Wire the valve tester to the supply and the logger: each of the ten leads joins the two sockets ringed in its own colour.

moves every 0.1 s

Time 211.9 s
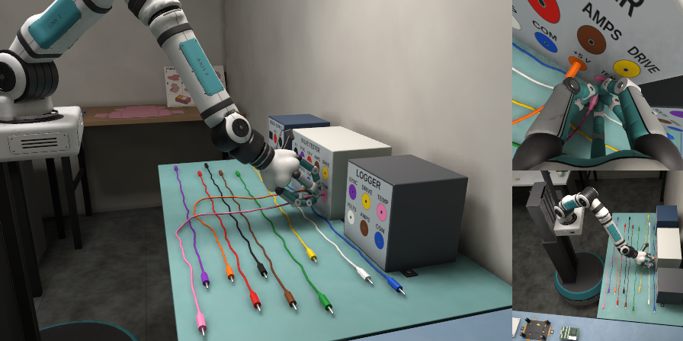C517 R532585476574564520506524403006t500490642i511496643m505507643r494512644l487493645e428463480

R502500500
R501499501
R502498501
R502498501
R503498502
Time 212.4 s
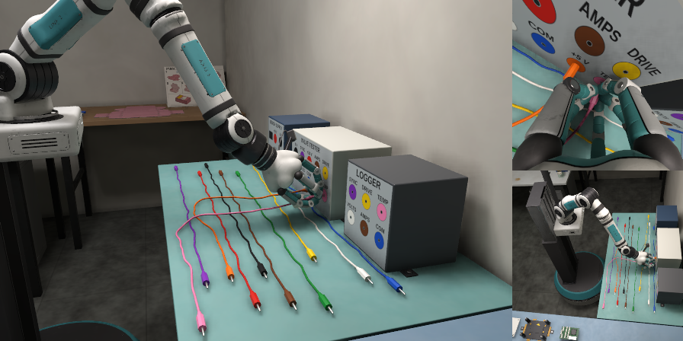C517 R533586476574564520506524403006t500490642i511496643m505507643r494512644l487493645e429464480

hold
Ri474508475m488484486r508471479l523520479
hold
hold
R499499501502500493500t500519486i467511465m483477477r514465467l532523467
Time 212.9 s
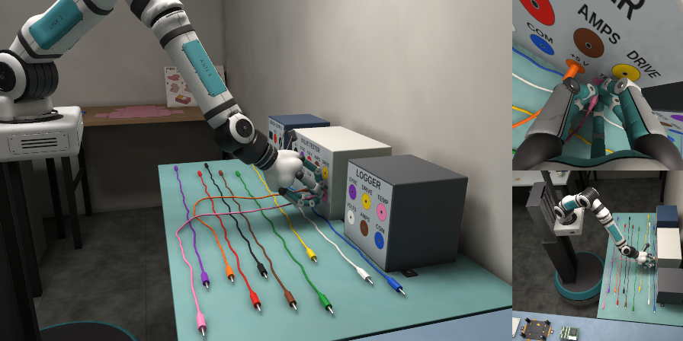C517 R534586476575563520506524403006t500490642i511496643m505508643r494512644l487494644e429464480

R498500500504500486500t500520485i466511463m482476475r515464465l533523465
R498501499504500484500i466511462m482475474r515463464l534523464
R498500499504500484500t500520485
R498499500504500483500
R498499500504500483500i466511461r514464466
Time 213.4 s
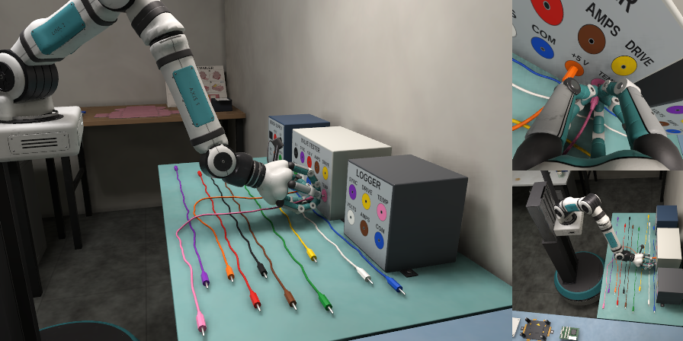C517 R534586476590538524513528405005t500491642i508498640m505508643r494512644l487494644e433471476

R500500500504500484500t500520484i472509474m482474473r515464465l534522463
R500499500504500486500
R501498500501500496500
R503496501498500507500m482474472l533522465
R505496501497500512500l532522466
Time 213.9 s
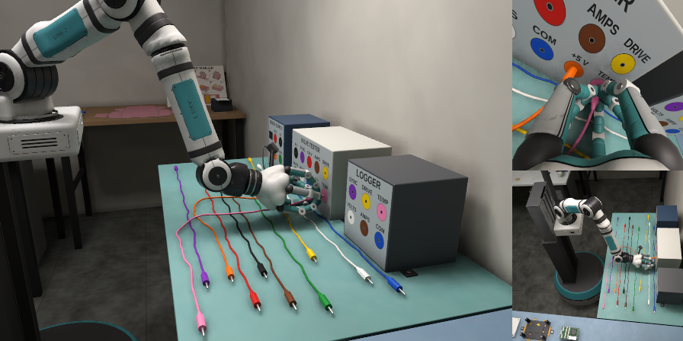C517 R534586476592532524515529406005t500491642i508498640m505508643r494512644l488494643e435475475

R506496502497500511500
R507498502499500504500
R508499502500500497500
R509500502502500492500t500521483m481472468r520468466l535514467
R511500503502500491500
